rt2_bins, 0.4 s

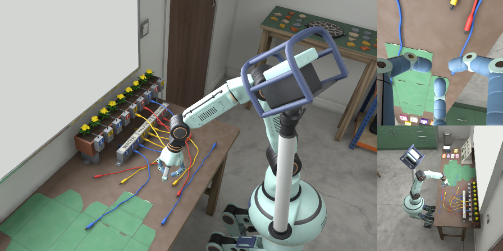R 364 243 127, 7 16 -98, -95 33 -2, 27, tips 0 -22 133, 19 11 133, -19 10 132. Base. Camera -55 1090 1228, 29 -70 -65, -89 -44 8

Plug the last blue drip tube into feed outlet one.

0 93 176 75 121 131 170 206 128 128 128 128 128 128 128 128 128 128 128 128
